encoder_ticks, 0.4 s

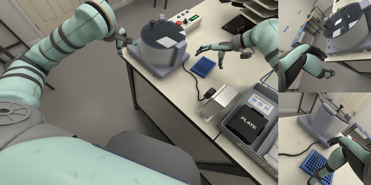R joints 65 37 -44 60 118 -83 -16, 592 -135 941, -15 7 -99, 41 91 0, 81, tips 13 -23 96, 18 101 97, 3 101 98. L joints 44 55 -24 132 94 -134 114, 445 226 1042, 0 0 -100, -99 -15 0, 42, tips 13 -13 105, 18 -67 105, 4 -67 105. Torso joints 279. Base. Camera 104 24 1388, 44 19 -88, 33 -94 -3
2789,2473,1545,2728,3387,1103,1868,81,13,-23,96,18,101,97,3,101,98,2554,2677,1781,3546,3120,518,3346,42,13,-13,105,18,-67,105,4,-67,105,279,0,0,2048

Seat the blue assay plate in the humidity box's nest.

2749,2427,1543,2686,3343,1153,1806,81,13,-17,100,18,93,102,3,95,103,2554,2677,1781,3546,3120,518,3346,81,12,11,103,18,-89,104,4,-90,105,279,0,0,2048
